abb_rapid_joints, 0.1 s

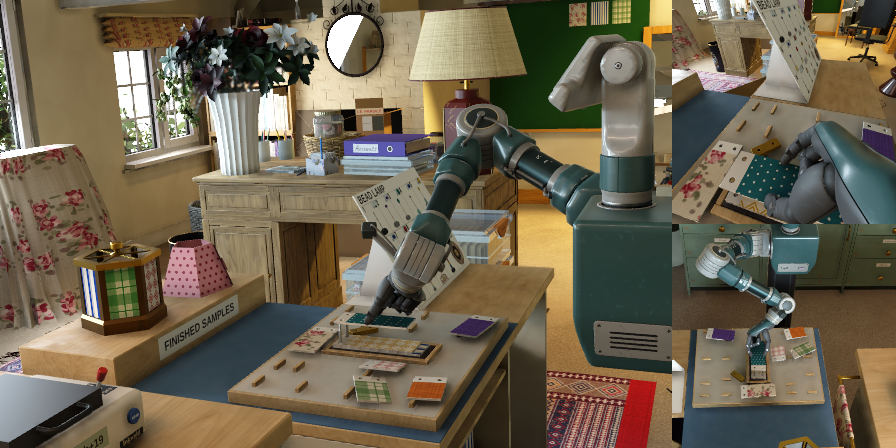R joints 118 28 -129 124 -113 97 15, 514 -154 95, 60 -1 -80, -1 -100 1, 24, tips 16 20 124, 15 73 125, 6 45 63, -10 43 56, -22 42 51. Torso joints 558. Camera -43 1227 597, 40 -89 -21, -91 -40 -6
MoveAbsJ [118.4,28.2,-128.7,123.7,-113.0,97.3,15.2], vmax, fine, tool0;
g_MoveTo 24.2;
Set_thumb [15.7,19.7,124.1];
Set_index [15.4,72.9,125.0];
Set_middle [6.4,44.8,63.4];
Set_ring [-10.0,42.8,56.0];
Set_little [-21.9,42.0,51.1];
Set_torso [558.3];

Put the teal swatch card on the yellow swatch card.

MoveAbsJ [117.2,27.7,-129.2,122.6,-113.9,96.9,15.2], vmax, fine, tool0;
g_MoveTo 8.7;
Set_thumb [15.9,24.9,123.2];
Set_index [15.9,67.9,124.1];
Set_middle [6.4,44.8,63.2];
Set_ring [-10.5,42.3,56.5];
Set_little [-21.3,41.2,51.7];
